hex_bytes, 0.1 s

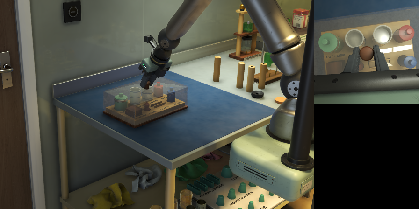R -23 623 1683, -33 87 38, 75 -1 67, 26. Camera 738, 1 39 92, 100 -3 0

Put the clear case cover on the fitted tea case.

800800800800800800DAE
